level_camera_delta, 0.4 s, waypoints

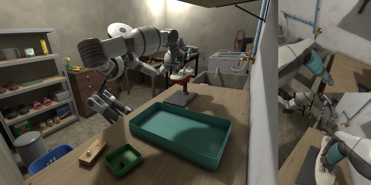R 243 243 979, 0 100 0, 75 0 67, 8, tips 23 38 153, 24 76 155, 9 55 79. L 513 246 1363, 0 68 -73, -100 3 2, 119, tips 21 13 152, 30 -130 154, 6 -130 154. Camera 467, -3 37 93, 100 8 0

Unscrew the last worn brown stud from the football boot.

R501500500500573499504t499498500i499504500m500499508 L500500500
